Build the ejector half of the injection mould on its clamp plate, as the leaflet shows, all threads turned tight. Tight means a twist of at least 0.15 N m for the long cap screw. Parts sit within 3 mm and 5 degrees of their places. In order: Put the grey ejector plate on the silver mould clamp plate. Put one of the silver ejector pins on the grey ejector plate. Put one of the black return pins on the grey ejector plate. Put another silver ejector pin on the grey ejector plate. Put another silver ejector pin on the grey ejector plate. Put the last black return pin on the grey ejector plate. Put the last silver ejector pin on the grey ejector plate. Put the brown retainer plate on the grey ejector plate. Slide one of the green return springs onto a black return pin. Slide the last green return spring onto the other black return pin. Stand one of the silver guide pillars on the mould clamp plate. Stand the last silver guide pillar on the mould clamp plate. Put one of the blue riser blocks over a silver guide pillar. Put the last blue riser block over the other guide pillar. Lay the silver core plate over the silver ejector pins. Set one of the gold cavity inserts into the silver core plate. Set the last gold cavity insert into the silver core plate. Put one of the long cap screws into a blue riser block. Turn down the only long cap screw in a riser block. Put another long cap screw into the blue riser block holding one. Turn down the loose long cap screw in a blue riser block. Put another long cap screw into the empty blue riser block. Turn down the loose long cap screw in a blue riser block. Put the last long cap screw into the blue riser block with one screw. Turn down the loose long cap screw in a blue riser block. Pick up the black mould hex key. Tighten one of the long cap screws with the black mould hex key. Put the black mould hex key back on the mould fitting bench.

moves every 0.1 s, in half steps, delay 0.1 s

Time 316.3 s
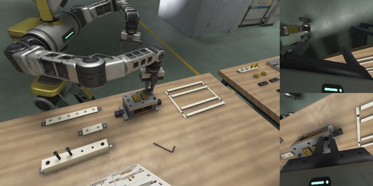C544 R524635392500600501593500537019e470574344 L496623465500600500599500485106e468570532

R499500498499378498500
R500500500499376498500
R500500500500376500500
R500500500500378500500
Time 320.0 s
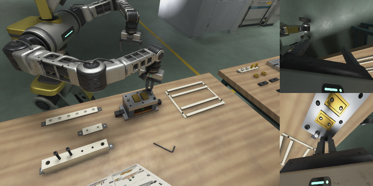C544 R524635392500600500409500542012e471576344 L496623465500600500599500485106e468569532

R501498502502624499500
R503498500502622499500
R503498500500622500500
R503498500500622500500
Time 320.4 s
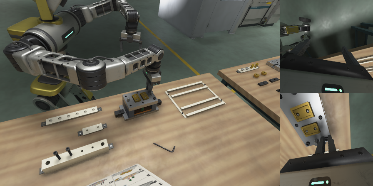C544 R524635392499600500487500599012e471575344 L496622465500600500599500485106e468569532

R503498500499622498500
R503498500499624498500
R503498500500624500500
R503498500500622500500
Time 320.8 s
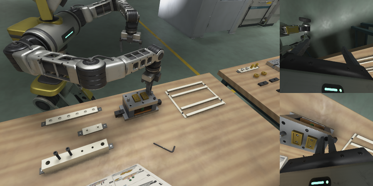C544 R524635392500600500570500572012e471575344 L496623465500600500599500485106e468569532

R503498500500622500500
R503498500499624498500
R501498502500616500500
R501498502502574499500
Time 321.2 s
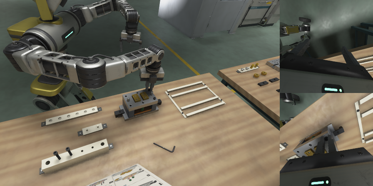C544 R524635392500600500600500491012e471574344 L496623465500600500599500485106e468569532

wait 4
R502498499
hold
R502496499
hold
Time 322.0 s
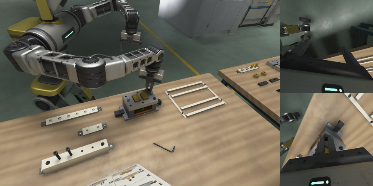C544 R524635392500600501595500470012e470574344 L496623465500600500599500485106e468569532

hold
R502496499500502500510
R502496499500502500507
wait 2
R499492498
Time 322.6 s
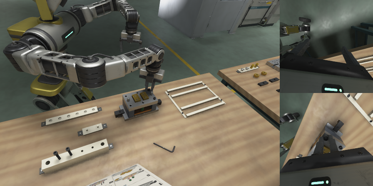C544 R524634392500600501595500469019e470574344 L496623465500600500599500485106e468569532

R497478497498498501500
R488464489500492500500
R474458475500486500500e483472467
R458462452500476500506e466470440
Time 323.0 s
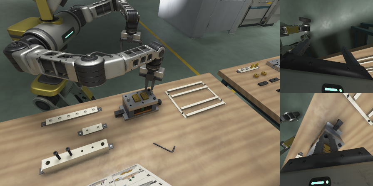C544 R523630391500600500596500472019e470571343 L496623465500600500599500485106e468569532

R440474433500466500500
R427488420500460500500
R422494414500456500500
R419498411498454501500
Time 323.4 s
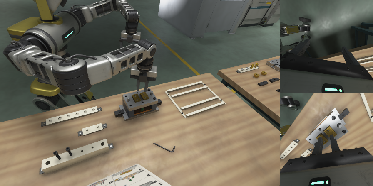C544 R509624376501600500600499498025e456567322 L496623465500600500599500485106e468569532

R417498411500454503500
R417498411500454503500
R419498411498452501500
R419498411498452501500
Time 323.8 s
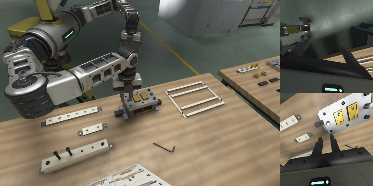C544 R494624359500600500596500527025e442569309 L496623465500600500599500485106e468569532

R419498411500454500500
R418498409500454500500
R418498409498454501500
R419498411500454503500
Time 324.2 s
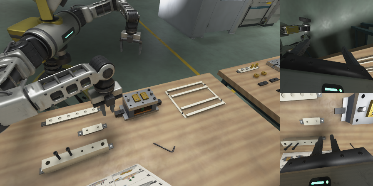C544 R474623338501600500579499561025e412576297 L496623465500600500599500485106e468569532

R419498411500454503500
R421500412498456501500
R423504415498456501500
R433514428498462501500e413530517
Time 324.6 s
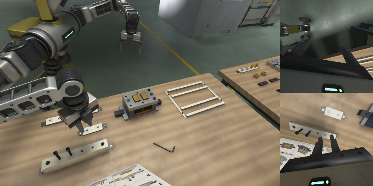C544 R459623322500600500558500581025e393581296 L496623465500600500599500485106e468569532

R449528444500470500500e434526518
R468534464500480500500e457518514
R485530481e481510508
R495522494
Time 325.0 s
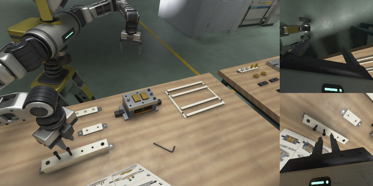C544 R447629310500600501537500593025e377587300 L496622465500600500599500485106e468569532

hold
hold
hold
hold
R500500500500498500500
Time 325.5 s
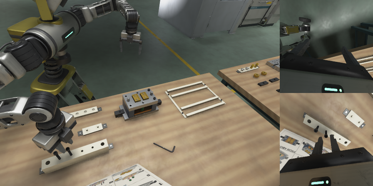C544 R447631309500600500538500593025e376587300 L496623465500600500599500485106e468570532

hold
hold
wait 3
R500502500
hold
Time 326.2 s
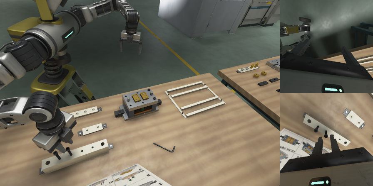C544 R447631309500600500537500593025e376587300 L496623465500600500599500485106e468569532

hold
hold
R500508500
R500516500
R500522500
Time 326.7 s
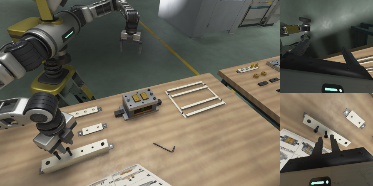C544 R447633309500600500537500593025e376587300 L496623465500600500599500485106e468569532

R499522498
R499520498
R500514500
hold
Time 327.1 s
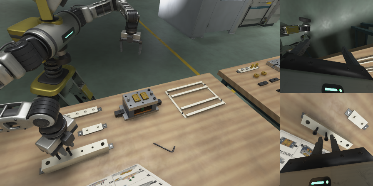C544 R447636309500600500537500593025e376587301 L496623465500600500599500485106e468569532

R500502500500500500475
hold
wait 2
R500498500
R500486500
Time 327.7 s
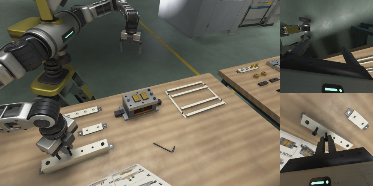C544 R447637309500600500537500593012e376587301 L496623465500600500599500485106e468570532

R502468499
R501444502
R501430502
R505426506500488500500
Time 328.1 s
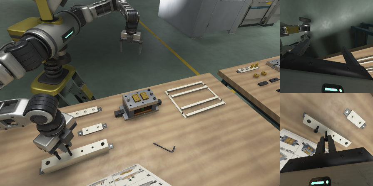C544 R447630309500600500537500593012e376586300 L496623465500600500599500485106e468570532

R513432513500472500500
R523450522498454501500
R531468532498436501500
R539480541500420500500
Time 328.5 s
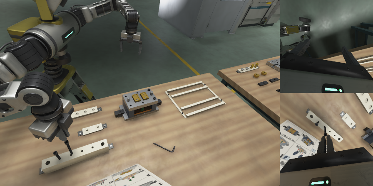C544 R450616312500600500518500598000e383584298 L496623465500600500599500485106e468569532

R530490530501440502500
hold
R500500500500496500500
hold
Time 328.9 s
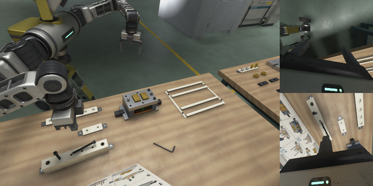C544 R456614317499600500479500598000e391581297 L496623465500600500599500485106e468569532

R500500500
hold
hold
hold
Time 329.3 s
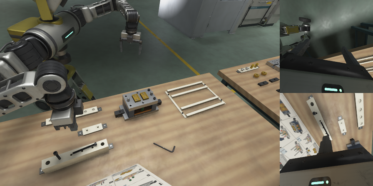C544 R455614317500600500479500598000e390581297 L496623465500600500599500485106e468569532

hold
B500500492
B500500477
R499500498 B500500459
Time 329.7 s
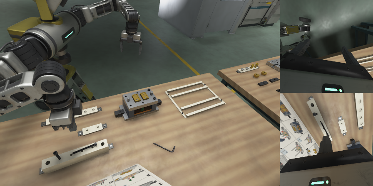C544 R452614316500600499481500598000e387581297 L497623462500600500598500482106e471570530

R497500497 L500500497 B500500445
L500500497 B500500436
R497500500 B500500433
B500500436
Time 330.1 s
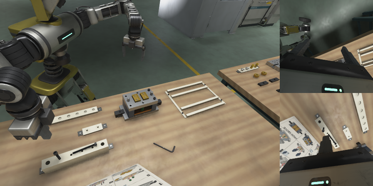C544 R434614308500600500497500600000e370581299 L501623446500600500594500467106e484569519

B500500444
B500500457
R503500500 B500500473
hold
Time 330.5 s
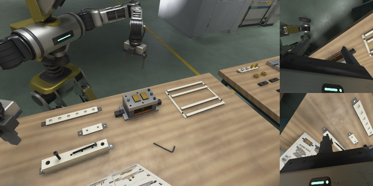C544 R415614304500600500512500599000e348581306 L503623430500600500588500453106e498569503

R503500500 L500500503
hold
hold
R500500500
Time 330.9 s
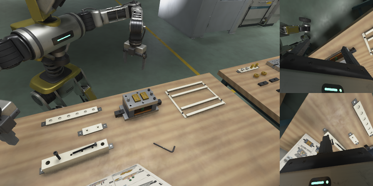C544 R415614303500600500513500599000e347581306 L503623429500600500588500452106e499570501

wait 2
R513506503500496500521 L504500512
R528512508500490500500 L512500524
R547520513500482500500 L520500540
R561526518500476500500 L525502549
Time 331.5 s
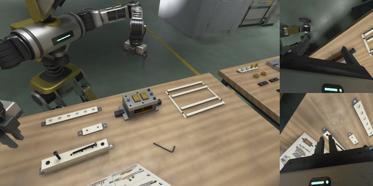C544 R419615305500600500508500600021e351580304 L504623433500600500588500452106e497571506

R577532522500472500500 L523502551
R590538525500468500500 L522500546
R597542527502464499500 L519500536
R600542527500462497500 L512500524
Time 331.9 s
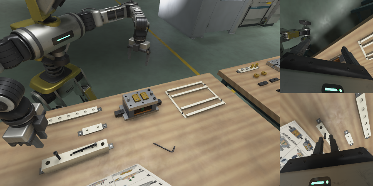C544 R433622308499600500489500599021e363578300 L509623442500600500588500452106e493572512

R596540525500464497500 L506500511
R586540523499468498500e583496497 L503500503
R565542517500476500500
R544540513502484499500
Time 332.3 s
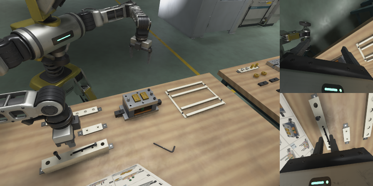C544 R453631314499600500464500593021e383577298 L511623445500600500588500452106e492573514

R522536505500490497500
R508526501
R503514500
hold
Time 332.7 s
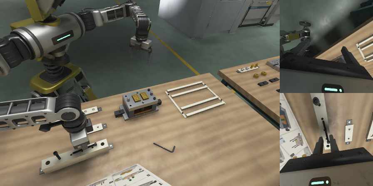C544 R459638315500600500456500590021e390579298 L511623445500600500588500452106e492573515

R500500500
hold
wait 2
R499510498 L502496483496512495460
R497522500 L505490462492526491460
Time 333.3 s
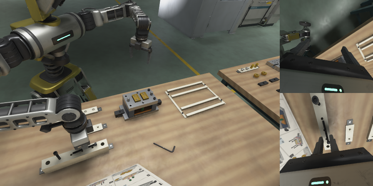C544 R460639315500600500456500590021e390579298 L511623445501600500588499452106e492573514

R497532500500500503500 L506484438489542483460
R500534500 L510480417482554478460
R502528499500500500500 L509474394474570477465e519488466
R500522500 L509468379465580477500
